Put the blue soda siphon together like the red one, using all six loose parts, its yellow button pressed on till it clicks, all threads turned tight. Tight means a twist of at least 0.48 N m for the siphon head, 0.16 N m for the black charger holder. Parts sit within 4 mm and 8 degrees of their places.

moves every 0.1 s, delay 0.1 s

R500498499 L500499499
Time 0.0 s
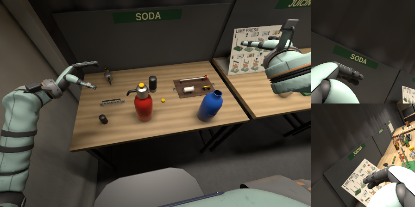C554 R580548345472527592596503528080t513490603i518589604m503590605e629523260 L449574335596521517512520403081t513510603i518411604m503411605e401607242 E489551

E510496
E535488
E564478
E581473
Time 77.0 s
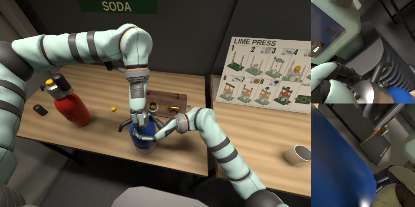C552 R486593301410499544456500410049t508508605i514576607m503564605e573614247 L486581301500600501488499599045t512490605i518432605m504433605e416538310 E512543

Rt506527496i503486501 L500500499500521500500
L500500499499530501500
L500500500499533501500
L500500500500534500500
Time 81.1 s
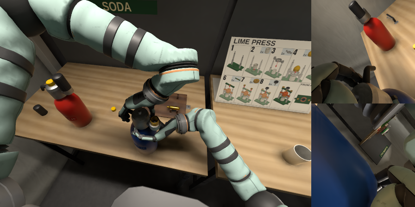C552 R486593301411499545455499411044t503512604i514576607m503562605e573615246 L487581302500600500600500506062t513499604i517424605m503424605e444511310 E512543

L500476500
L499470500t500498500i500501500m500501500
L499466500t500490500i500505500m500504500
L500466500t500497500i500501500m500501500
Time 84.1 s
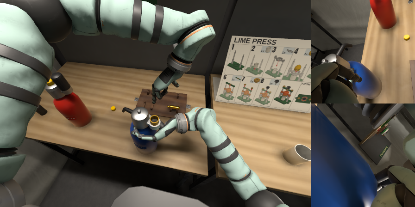C552 R486592301411499545455499411044t503512604i514576607m503562605e573614246 L509583325516595525576472558060t513510603i513412604m506463562e452514310 E512543

L525567527505457489500e513559508
L517559518503463492500e510550503
L510542511502474494500
L504522505501486497500
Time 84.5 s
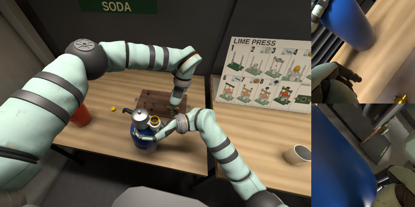C552 R486593301411499545455500411044t503512604i514576607m503562605e573615246 L519613337509592539523460589060t513510603i513412604m506463562e460544315 E512543

hold
L500500500501499499500
hold
hold
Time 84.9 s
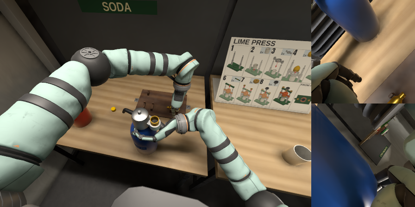C552 R486593301411499545455500410044t503512604i514575607m503562605e573614246 L520615338508591540519459589060t513510603i513412604m506463562e460545315 E512543

hold
hold
L498499500
hold
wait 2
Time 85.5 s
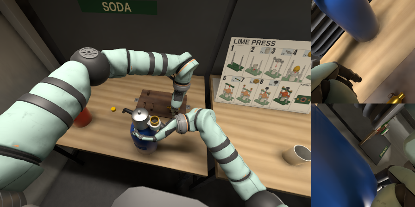C552 R486593301410499545455500410044t503512604i514575607m503562605e573614246 L520615338508591540519459589060t513510603i513412604m506463562e459545315 E512543

R500504500t506514499i502492501m501497499 L499502501t500496501i500505501
R500503500t501502500i500499500m500499500e506498504 L500506502t500491501i500510501
R500502500t500499500i500501500m500501500 L501511505t500488501i500512501
R500501500t500499500i500501500m500501500 L501516507t500487500i500509499
R500499500t501498500i501501500m500502499 L501518508t500489500i500509499
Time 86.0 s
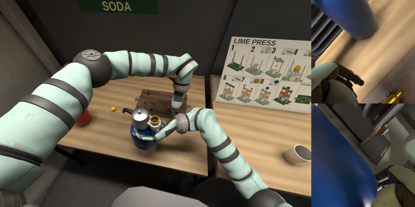C552 R486593301410499544456500410048t502510604i513578607m502563605e574614247 L520619340508591540519459589044t513500605i513424606m506463562e462548314 E512543

Rt501499500 L501518507500500500500t500489500i500511500
R500499499t502492500i502502500m500508500 L501515506t500488500i500513500
Rt504492500i503504499m501510500 L501511504t500497500i500505500
Rt506489500i503507498m501519500 L501505501t500498500i500505500
